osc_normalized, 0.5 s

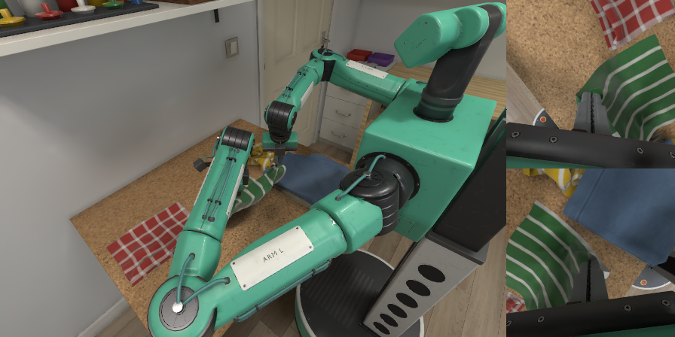R 417 103 994, 13 -15 -98, -76 -64 0, 2. L 418 348 997, 14 15 -98, 73 -68 0, 2. Base. Camera 14 655 1555, 52 -54 -66, -75 -66 -4

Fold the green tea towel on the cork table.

[0.004, 0.000, -0.002, 0.000, 0.000, 0.000, 1.00, 0.004, 0.001, -0.001, 0.000, 0.000, 0.000, 0.99, -0.284, 0.000, 0.000]
